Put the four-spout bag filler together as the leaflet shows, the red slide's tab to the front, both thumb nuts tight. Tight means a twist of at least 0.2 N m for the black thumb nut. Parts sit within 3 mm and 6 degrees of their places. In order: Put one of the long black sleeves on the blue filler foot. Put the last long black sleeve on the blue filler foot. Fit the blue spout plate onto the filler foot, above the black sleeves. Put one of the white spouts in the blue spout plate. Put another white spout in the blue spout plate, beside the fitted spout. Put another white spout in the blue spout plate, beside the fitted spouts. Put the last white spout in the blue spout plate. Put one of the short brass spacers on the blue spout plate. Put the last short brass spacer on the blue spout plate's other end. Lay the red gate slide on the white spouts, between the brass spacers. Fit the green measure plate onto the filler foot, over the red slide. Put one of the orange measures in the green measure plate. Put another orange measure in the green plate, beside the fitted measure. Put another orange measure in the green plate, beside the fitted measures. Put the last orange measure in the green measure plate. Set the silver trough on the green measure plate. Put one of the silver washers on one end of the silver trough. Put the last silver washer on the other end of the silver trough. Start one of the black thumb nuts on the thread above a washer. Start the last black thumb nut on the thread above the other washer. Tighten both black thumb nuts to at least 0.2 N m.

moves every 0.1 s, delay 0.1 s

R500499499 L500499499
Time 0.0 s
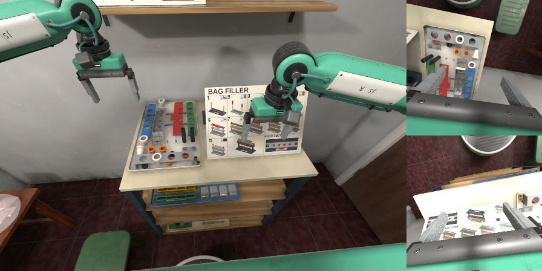C546 R544591336500600499400500492110e632549310 L433571358500600500400500491110e366529295

R495502500503503500500
R488505502507508501500
R478510504511515502500
R469515507516522504500
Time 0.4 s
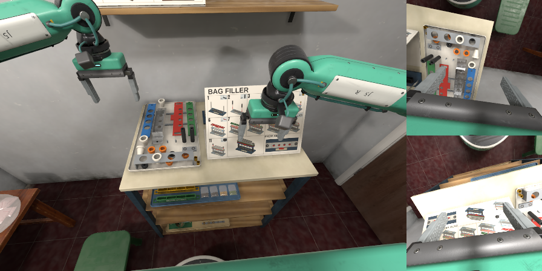C546 R541592337499600506400499500110e631549312 L433571358500600500400500491110e366529295

R464518508519525507500
R462518508520526509500
R462517508520526511500
R461516508520525513500
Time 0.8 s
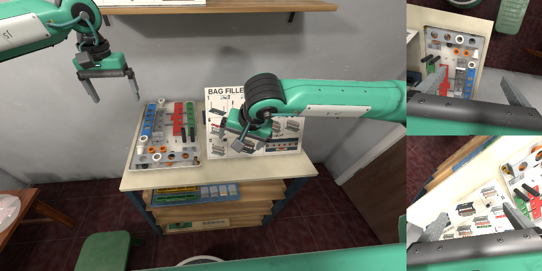C546 R526600340497594533407485534110e622551320 L433571358500600500400500491110e366529295

R461516508520524514500
R462517508520523516500
R462516508520522518500
R462516508520521520500e454527518
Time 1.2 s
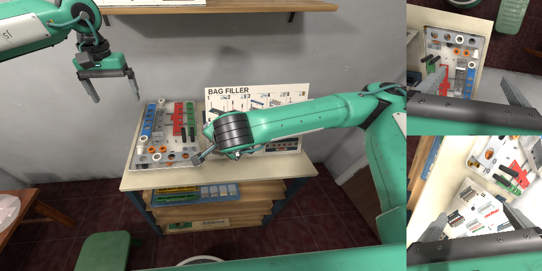C546 R510608344495580559430455555110e605559331 L433571358500600500400500491110e366529295

R462516507519519521500e450513516
R462515506519518522500e446502515
R463514506519516523500e444494513
R464514506519514524500e441495509
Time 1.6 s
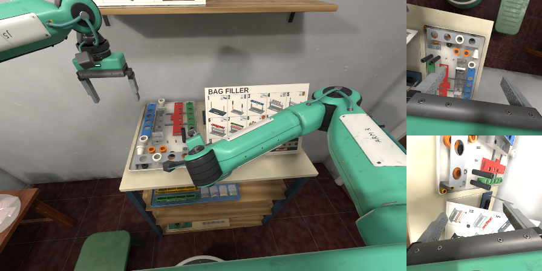C546 R493614347493559581465423553110e584565338 L433571358500600500400500491110e366529295

R470514505516511521500e451498506
R479515503511507515500e462497503
R489515502506503509500e473492501
R496514500503501505500e482493500
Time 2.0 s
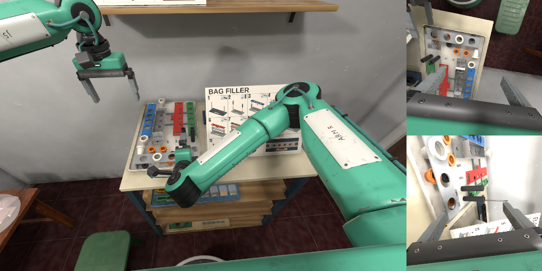C546 R482621349492539592494408539110e562564341 L433571358500600500400500491110e367529294

R500510499e492497500
R501504499e498499500
Re500498500
hold
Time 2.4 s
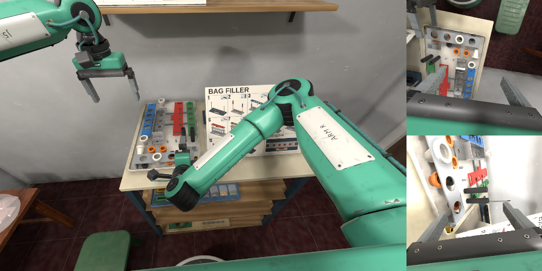C546 R481624350491537592497407537110e557562341 L433571358500600500400500491110e366529295

hold
R501502501
R502505506499500500500
R502506510e500493500
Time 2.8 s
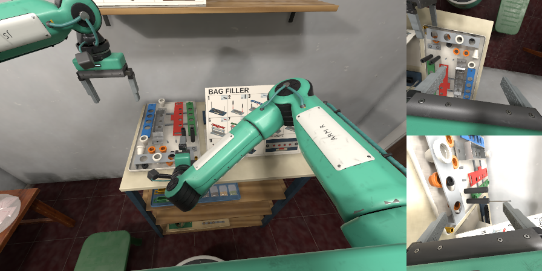C546 R481626350492538592496407537110e557562341 L433571358500600500400500491110e366529295

R500506513e493486500
R499505514e489481499
R499506515e490482499
R499504514e493486499
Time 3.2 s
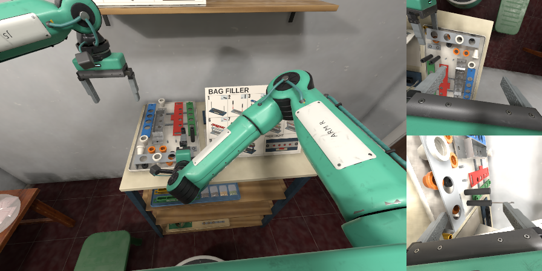C546 R481628356492538592497407538110e555557341 L433571358500600500400500491110e366529295

R500503513e497495499
R501502511501500500500
R500500510503500500500
R500499506503500500500
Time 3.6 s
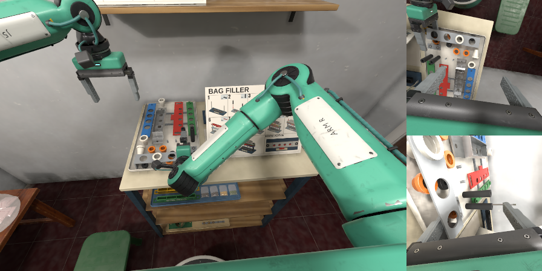C546 R481630362492537593496407537110e553553340 L433571358500600500400500491110e366529295

R500500502
R501498494
R502494485
R503491478
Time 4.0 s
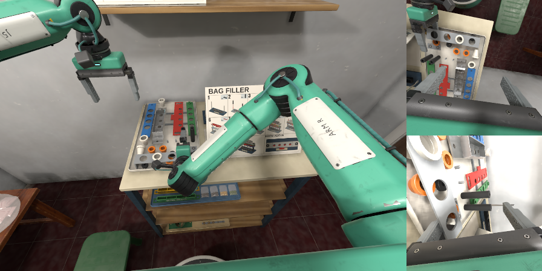C546 R480629362492535593496406535110e552553340 L433571358500600500400500491110e366529294

R503490476e493494499
R502491476e486485498
R501492479500499500500e485484497
R493496484497495499500e492486498
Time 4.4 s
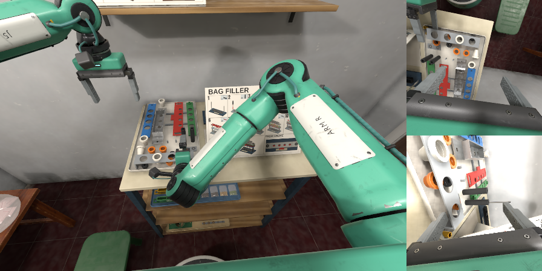C546 R481626352491535593496406535110e549550340 L433571358500600500400500491110e366529295

R484499493493490498500
R475501497491485498500
R470501499491481498500
R472501498492482499500e511493500
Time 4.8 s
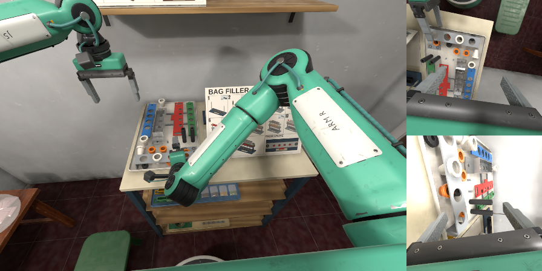C546 R473626349477545587487410543110e548545339 L433571358500600500400500491110e366529295

R479500498494486499500e512499501
R488500498497491500500e509502501
hold
hold
